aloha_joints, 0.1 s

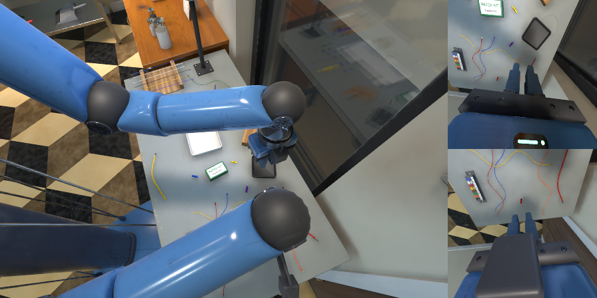R joints -23 22 77 0 -100 -88, 531 -20 209, 0 0 -100, 93 37 0, 15. L joints -6 22 78 0 -100 -64, 565 162 208, 0 0 -100, 94 34 0, 15. Torso joints 831. Base. Camera 475 -65 717, -3 46 -89, 100 -4 -6
[-0.113, 0.382, 1.367, -0.002, -1.747, -1.115, 0.16, -0.407, 0.393, 1.351, 0.001, -1.745, -1.544, 0.16, 0.831, 0.000, 0.000, 0.000]

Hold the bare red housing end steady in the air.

[-0.115, 0.384, 1.362, -0.003, -1.745, -1.113, 0.16, -0.404, 0.393, 1.348, 0.002, -1.743, -1.547, 0.16, 0.831, 0.006, 0.046, -0.105]
